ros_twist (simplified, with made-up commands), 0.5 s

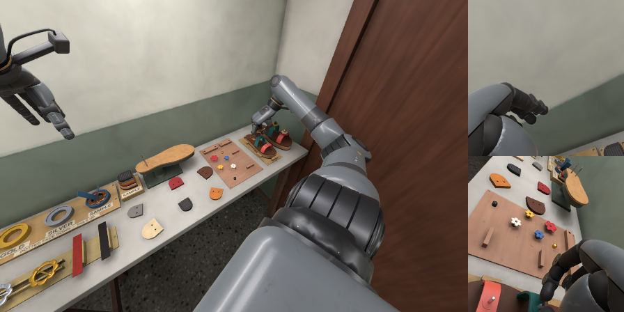R 401 -617 81, -1 -3 -100, 58 82 -3, 0, tips 17 33 106, 25 53 108, 6 45 63, -14 43 57. L 603 -53 339, 0 0 -100, -100 0 0, 96, tips 17 13 122, 29 -106 123, 6 -107 125, -18 -107 121. Camera 103 -64 538, 46 -55 -70, -77 -64 0

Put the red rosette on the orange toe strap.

right_twist: {linear: {x: 0.054, y: 0.099, z: 0.022}, angular: {x: 0.02, y: 0.00, z: 0.10}}
right_gripper: {position: 0.014}
right_thumb: {thumb_x: 0.001, thumb_y: -0.015, thumb_z: 0.003}
right_index: {index_x: 0.004, index_y: 0.029, index_z: 0.003}
right_middle: {middle_x: 0.000, middle_y: -0.001, middle_z: 0.021}
right_ring: {ring_x: 0.000, ring_y: -0.002, ring_z: 0.015}
left_twist: {linear: {x: 0.000, y: -0.001, z: 0.000}, angular: {x: 0.00, y: 0.00, z: 0.00}}
left_gripper: {position: 0.096}
left_thumb: {thumb_x: 0.000, thumb_y: 0.000, thumb_z: 0.000}
left_index: {index_x: 0.000, index_y: 0.000, index_z: 0.000}
left_middle: {middle_x: 0.000, middle_y: 0.000, middle_z: 0.000}
left_ring: {ring_x: 0.000, ring_y: 0.000, ring_z: 0.000}
